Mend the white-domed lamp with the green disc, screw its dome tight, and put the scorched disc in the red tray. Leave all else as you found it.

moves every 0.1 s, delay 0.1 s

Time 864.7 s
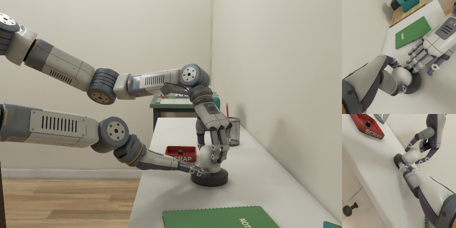C510 R500586433526597499587477544030t555604575i527643597m504654602r482645597l460623585e401523378 L526566452501600501463500593051t515486624i523420625m506420625r490459557l478459552e448526510

L504503501500534501500t499480496r500498499
L504503501500530500500
L504503500500520500500
hold
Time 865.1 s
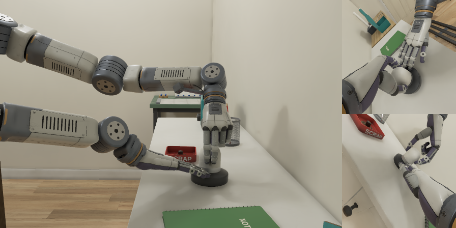C510 R500586433526597499587477544030t555604575i527643597m504654602r482645597l460623585e401523378 L526566452501600500511500599051t516486624i524420625m506420625r490458556l478458551e455515496

hold
L504503500500500501500
hold
Rm507483515 Lt498480497
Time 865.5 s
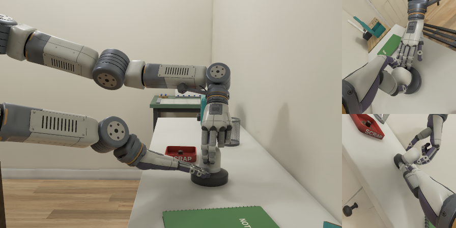C510 R500586433526597499587477544030t555604575i527643597m504653602r482645597l460623585e401523378 L526566452501600500518500598051t516486624i524420625m506420625r490457556l478458551e457512492

hold
L503503500500499500500t499490499i500505500m500506499
L503503500500497500500t501500500i500500501m500501500
Ri500488512 L503503500500496501500t500502500i500498500m500498500
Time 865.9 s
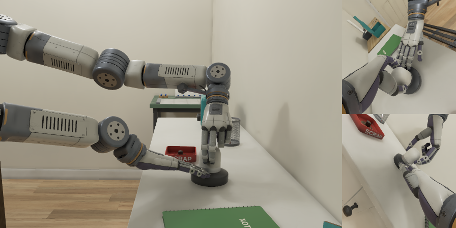C510 R500586433526597499587477544030t555604575i527643597m504654602r482645597l460623585e401523378 L526566452501600500518500598051t515486624i524420625m506420625r490457556l478458551e457512492

L504503501500496501500t500504500i500495500m500496500
L504503501500489501500t500508500i500491500m500491500r500501502l500501501
Rm506482516 L504503501500477500500m500493500r500503503l501503503
L503504501500467500500t500504500i500497500m500496500r500502506l501502505
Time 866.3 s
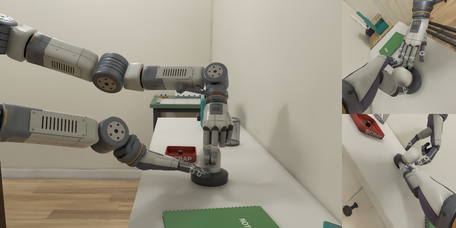C510 R500586433526597500587477544030t555604575i527644597m505654602r482645597l460623585e401523378 L526566452500600500511500599060t515491624i524415625m506416625r490457556l478459551e455515495

L502503501499461500500r500501504
L502503499499455500500
L502502499499451500500r500500502l500499503
L502502499499449500500r500500502
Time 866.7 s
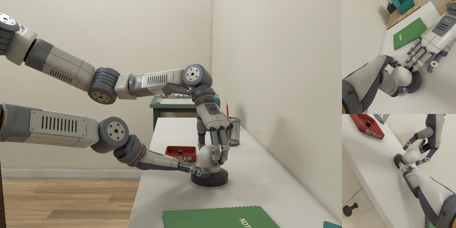C510 R500586433526597500587477544030t555604575i527644597m504654602r482645597l460623585e401523378 L526566452501600501454499589068t515495624i524412626m506411625r490459562l479461556e448526510

L502502499499447501500r500500502
Ri501487512 L503503499499445501500r500500502l500500502e492516494
L503503499499442500500r500500502
L503503499500440500500r500500502
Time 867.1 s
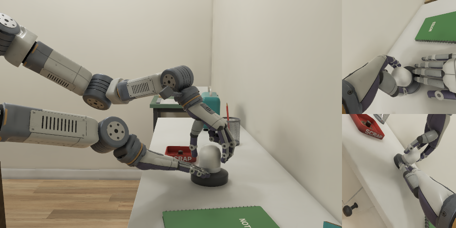C510 R500586433526597499587477544030t555604575i527644597m504653602r482645597l460623585e401523378 L526566452500600500407500537068t515495624i524412626m506411625r490460564l478460559e443531515

L504502500500439500500l501501501
L504503500500439501500
L503503500500439501500
L502503499501439502500
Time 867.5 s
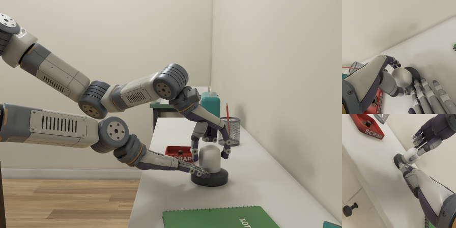C510 R500586433526597499587477544030t555604575i527643597m504653602r482645597l460623585e401523378 L526566452501600499409500458068t515495624i524412626m506411625r490460566l479461560e443536500

L502503499501440502500e515475437
L502503499501446502500
L502503500501456501500
L502503500501464501500
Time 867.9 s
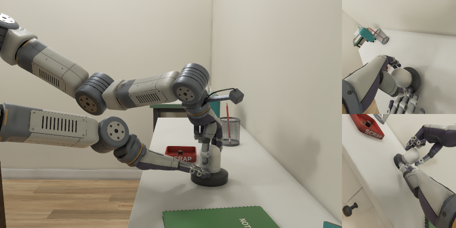C510 R500586433526597500587477544029t555604575i527643597m504653602r482645597l460623585e401523378 L527566452501600499456500410068t515495624i524412626m506411625r490460566l479461560e448529477

L502503500500469501500
Ri500487512 L502502500500480501500
hold
hold
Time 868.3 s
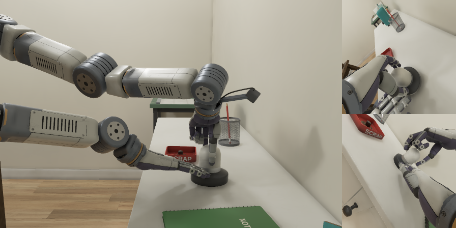C510 R500586433526597500587477544030t555604575i527643597m504653602r482645597l460623585e401523378 L526566452500600500498500400068t515495624i524412626m506411625r490460566l479461560e452515463

hold
hold
L502503500500502501500t500488500i500511500m500512500
L502503500500504501500
